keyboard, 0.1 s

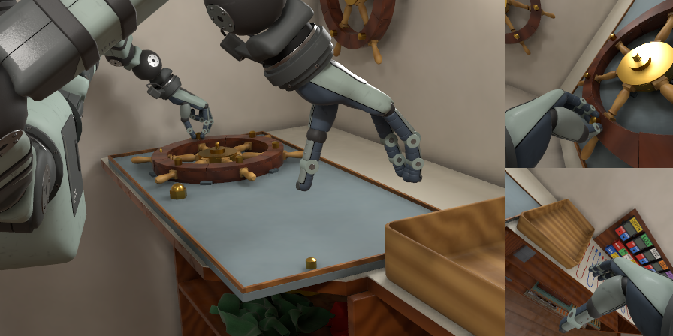R 85 197 660, 0 100 1, 98 0 20, 81, tips 13 -10 103, 18 89 104, 3 90 105, -11 90 102. L -155 377 1683, 4 100 0, -98 4 -21, 8, tips 13 -29 104, 20 -48 106, 4 -50 105, -8 -36 47. Base. Camera 438, -2 27 96, 100 7 0

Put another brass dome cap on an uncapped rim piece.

L> x1 thumb 0 3 1 index 1 -2 1 middle 0 -2 1
